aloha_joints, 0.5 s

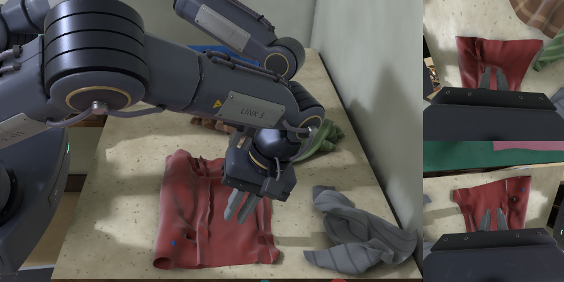R joints 10 54 20 76 -31 78 -61, 501 -186 66, -34 4 -94, -93 11 34, 13. L joints -20 72 6 51 -17 85 -65, 526 -20 67, -34 4 -94, 93 -11 -34, 13. Torso joints 490. Base. Camera 398 -712 611, 9 80 -59, 99 -11 0
[-0.349, 1.251, 0.103, 0.893, -0.298, 1.489, -1.127, 0.12, 0.177, 0.943, 0.344, 1.319, -0.546, 1.357, -1.067, 0.12, 0.490, 0.000, 0.000, 0.000]

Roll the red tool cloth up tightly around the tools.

[-0.371, 1.190, 0.065, 1.001, -0.381, 1.199, -1.090, 0.12, 0.178, 0.893, 0.341, 1.403, -0.679, 1.097, -0.997, 0.12, 0.490, 0.000, 0.000, 0.000]
